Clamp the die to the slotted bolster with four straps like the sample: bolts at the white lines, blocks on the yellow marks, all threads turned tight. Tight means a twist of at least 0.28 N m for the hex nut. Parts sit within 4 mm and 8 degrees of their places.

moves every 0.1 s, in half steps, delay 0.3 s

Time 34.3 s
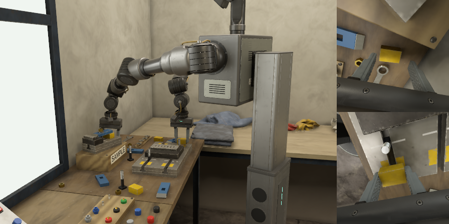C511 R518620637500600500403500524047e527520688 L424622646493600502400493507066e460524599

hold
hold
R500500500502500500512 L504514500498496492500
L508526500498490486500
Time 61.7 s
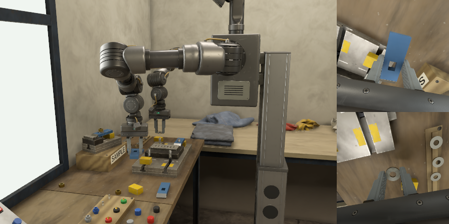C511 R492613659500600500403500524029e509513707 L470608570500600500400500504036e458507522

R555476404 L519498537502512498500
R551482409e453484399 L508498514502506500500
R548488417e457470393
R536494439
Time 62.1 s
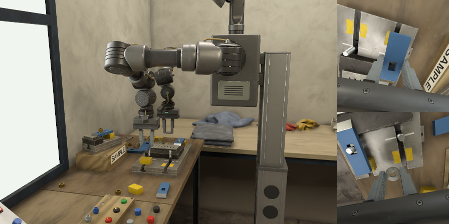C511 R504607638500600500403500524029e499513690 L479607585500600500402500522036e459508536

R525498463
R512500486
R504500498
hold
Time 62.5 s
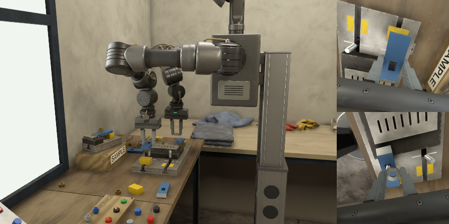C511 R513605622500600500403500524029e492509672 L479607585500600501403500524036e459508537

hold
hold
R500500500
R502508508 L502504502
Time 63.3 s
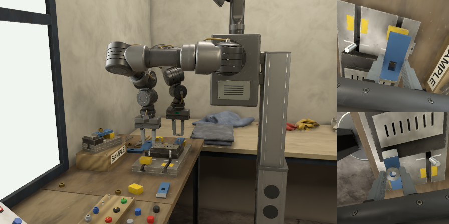C511 R514607622500600500403500524029e493511674 L479608586500600500403500524036e459509537

R502518500 L502528498
R502516498 L502528498
R500512500 L500518500
R500508500 L500508502
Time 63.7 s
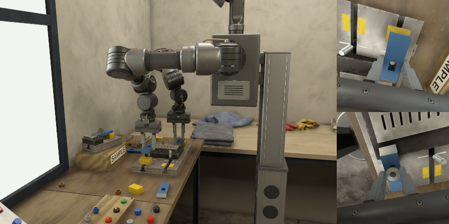C511 R514611625500600500403500524029e493516675 L479613586500600500403500524036e460514537

hold
L502498500
hold
hold
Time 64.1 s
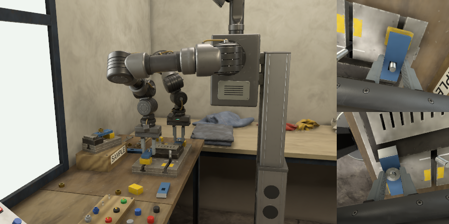C511 R514614625500600500403500524029e494518675 L479617586500600500403500523036e460516538

R500500500500500500511 L500500500500498500510
hold
L500500500500500500500
hold
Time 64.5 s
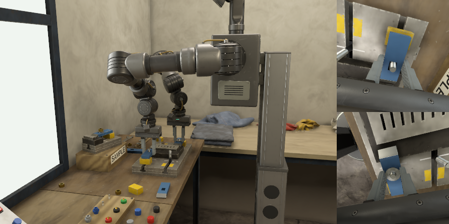C511 R515614624500600500403500524029e494518675 L479617586500600500403500523036e460516538

R500490500 L500488498e500484504
R500472500 L502466498
R498460506 L502450496
R492460516500502500500 L500446488500502500500
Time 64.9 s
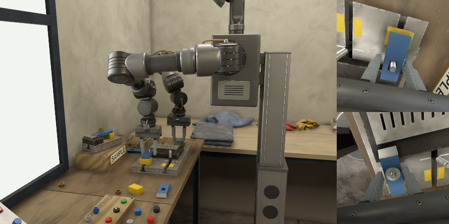C511 R515614625500600500403500524040e494517675 L479617586500600500403500523046e460515538

R483476538500504500527 L497464464500508500520
R470496565500508500500e526482577 L490494432500514500500
R460512585500512500500 L487518406498518500500
R455518591500512500500 L487526394498520498500
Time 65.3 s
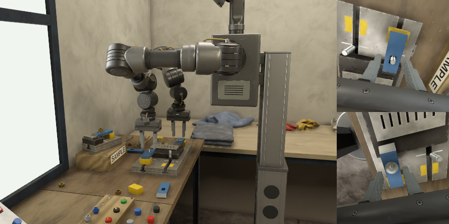C511 R513606627500600500403500525040e495510680 L479607584500600501403500524046e459507534

R456522589500512500500 L487530394500520500500
R460526587500510500500 L487532394500520500500e513514394
R460530589502510500500e527508543 L489536390500520500500e521514393
R458532589502512500500e544508555 L487536392500520500500e529518391
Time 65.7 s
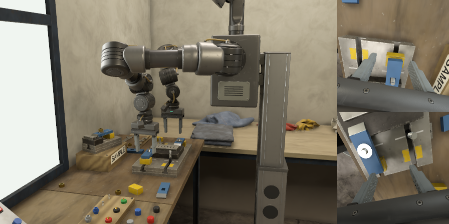C511 R505609645500600499405500532067e505510701 L476610564500600500407500537066e459509512

R454530589498512502500e548516557 L485536394500520500500e541532385
R456532589498512502500 L487532400500520500500e547532393
R460530583500510502500 L492524420498516500500e540522419
R464528579500510500500 L493516446498510502500e527510449
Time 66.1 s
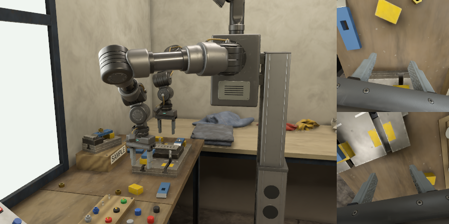C511 R496615665501600500409501540067e515512714 L473618540500600500414500551066e465514488

R470524565500508500500 L497512470500506500500e513500476
R479516545502506502500 L498504490e504496492
R489508524
R496502508500502500500
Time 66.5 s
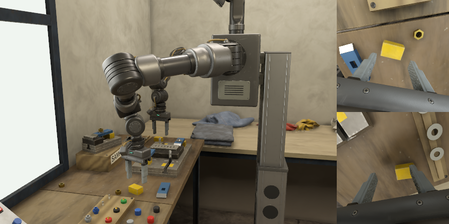C511 R488622682501600499412501547067e520515719 L472623525500600500420500559066e471517476

hold
hold
hold
R502506498500502500500 L498508498500502500500
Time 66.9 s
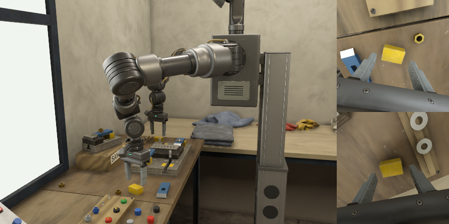C511 R486623687500600500413500549067e521515719 L471623525500600500420500560066e471517476

R502516496500504500500 L498516496
R502530498 L498530496500502502500
R500538500 L500540498
R502530500 L500532500
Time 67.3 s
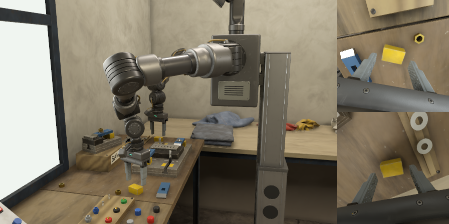C511 R486624687500600500413500550067e521517719 L471624524500600500421500561066e472518475

R500514500 L500514502
hold
hold
R500500500500500502460 L500500500500500500460
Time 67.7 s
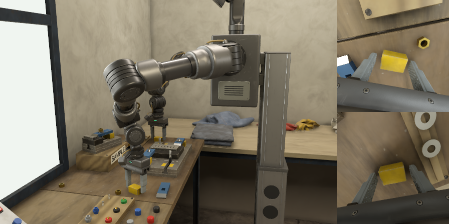C511 R486631686500600500414500551067e520521718 L471631524500600500421500561066e472522476

R500500500500500500460 L500500500500500500460
R500500500500500500460 L500500500500500500460
R500500500500500500460 L500498500500500500460
R500500500500500500490 L500498500500500500460
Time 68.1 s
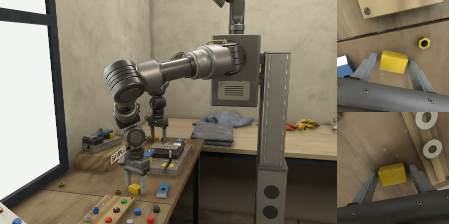C511 R486631686500600500414500551060e520521718 L471631524499600500421500561065e472522477

R500500500500500500490 L500498500500500500490
R500498500500500500490 L500498500500500500490
R500488500 L500488500500500500490
R500478500 L500478500
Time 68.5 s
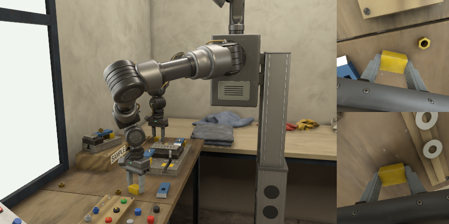C511 R486631686500600500414500551047e520521718 L471631524500600500421500561047e472522476

R500470500 L502470500
R502468498 L502468500
R502478500 L500478500
hold
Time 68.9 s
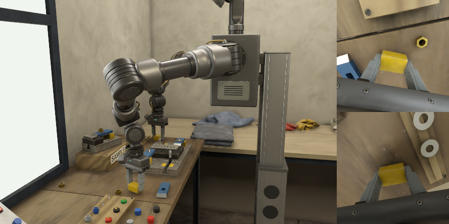C511 R486628686500600500414500551047e521519719 L471628524500600500421500561047e472520476

hold
hold
L502498500
hold
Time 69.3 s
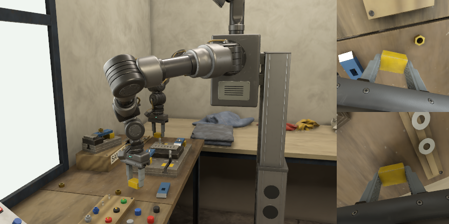C511 R486625686500600500414500551047e521517719 L471625524500600500421500561047e472518475

hold
hold
hold
R503492482500498500500 L510494516500496500500
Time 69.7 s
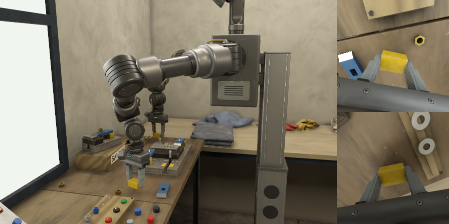C511 R486625686500600500414500551047e521517719 L471625524500600500421500561047e472518475

R507486460500492500500 L521490533500492500500
R510480434500488500500e471490473 L536484555500486500500
R516474416500484500500e461484461 L548480571500480500500
R515472406500482500500 L552480579500478500500
R517474405500482500500 L552480581500480498500
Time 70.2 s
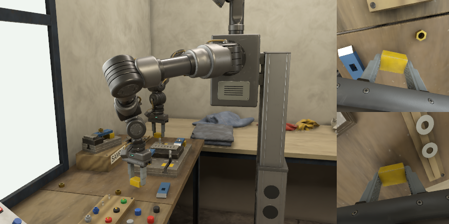C511 R487623681500600500412500547047e518517716 L474624529500600500418500558047e469519481

R517484403500482500500 L554480583500480498500e467500607
R517492403500482500500 L554480583500478500500e473500617
R516500414500484500500 L554488583500478500500e481506621
R512506430500486500500 L554496581500478500500e491512622
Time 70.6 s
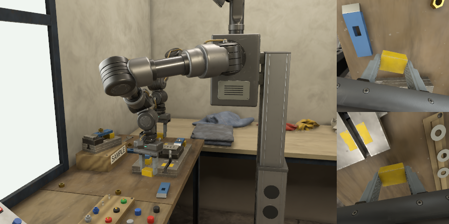C511 R490618660500600500406500535047e508515705 L485620546500600500410500544047e461520502

R509514458500490500500 L546502569500480500500e499512604
R503518480 L538506559500484500500
R502512496 L523514535500490500500
L510518516
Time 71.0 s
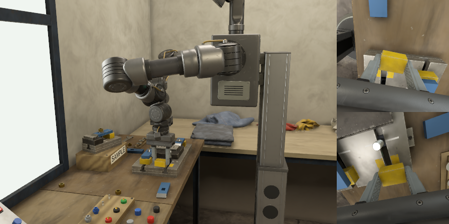C511 R493619643500600501403500524047e501518693 L497618563500600500404500530047e459522527

L504512502
R500498498500500500500
hold
hold
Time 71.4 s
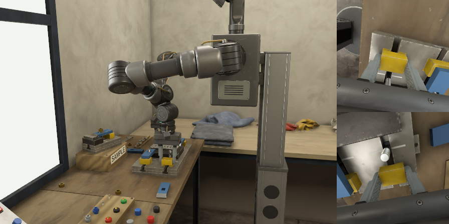C511 R493621642500600500403500524047e501519693 L501622570500600499403500524047e461526534

R502500500500500500512 L500500500500500500512
hold
hold
R500500500
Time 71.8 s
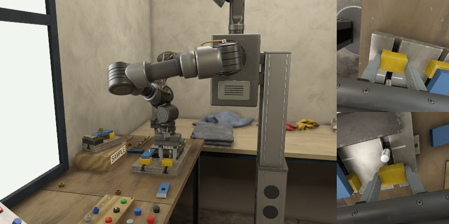C511 R493621642500600500403500524047e501519693 L501622570500600500403500524047e461526534

R500498502 L500498500
R500482502 L500482500
R498462500500502500500 L500462498
R488446498500514500500 L502454492500498500500
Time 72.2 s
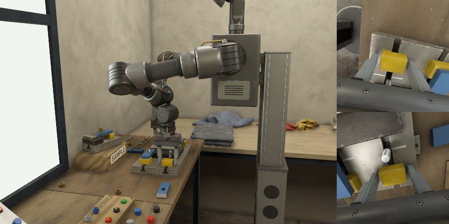C511 R493621642500600500403500524059e501519693 L501622570500600500403500524059e460526534

R474440497500530500495e496452498 L501460478500498500495
R448450495500556500500e492460490 L497482450500496498500
R428470492500578500500 L494506422500492498500
R418506490500588500500 L493524404500490500500
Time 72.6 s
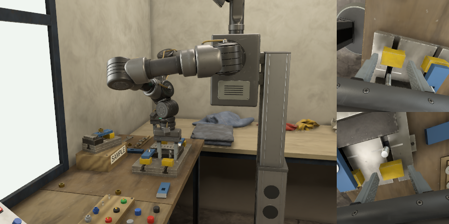C511 R491613642500600500405500531059e501511694 L501614569499600500403499523059e459518532

R416538492500588500500 L493532400500490500500
R416554494502588502500 L495536404500490500500
R420558494502588502500e485554450 L495536406500492500500e536520373
R426558494500584502500e487552446 L495534410500492500500e545514377
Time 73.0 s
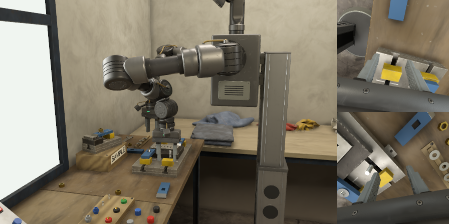C511 R476610641500600500437500578054e498514689 L500616552500600500402500517054e460522510

R432550496500574502500 L496528420500492500500e549512389
R450536497500554502500 L496520440500494500500
R470524499500534502500 L497512464
R486512500500516502500 L500506486
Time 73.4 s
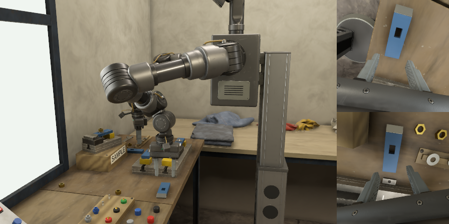C511 R459622640501600500496500600054e495525677 L498624532500600500401500511054e469526483

hold
hold
hold
R506508500
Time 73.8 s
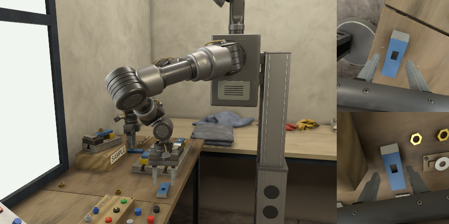C511 R453626639500600500518500598054e495528673 L498626525500600500400500509054e473527476

R510516502
R508528502
R502532502
R500524502
